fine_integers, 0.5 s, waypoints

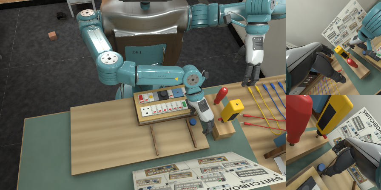R 529 184 91, 0 0 -100, 91 42 0, 76, tips 15 2 125, 21 92 126, 4 92 125. L 431 310 280, 0 0 -100, -100 0 0, 90, tips 15 6 125, 21 -99 125, 4 -99 125. Camera 842 -78 854, -51 5 -86, 9 100 0
52869,18405,9069,16888,26489,44,7561,1459,154,12454,2120,9184,12551,390,9247,12541,43104,30953,28023,-22252,22173,-26,8994,1515,571,12455,2103,-9938,12531,387,-9908,12519

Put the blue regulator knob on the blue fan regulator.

53030,18439,4510,16899,26494,50,7518,1472,189,12425,2116,9202,12549,396,9228,12565,43130,30951,27992,-22255,22175,-21,8998,1510,489,12448,2147,-9910,12521,393,-9879,12505
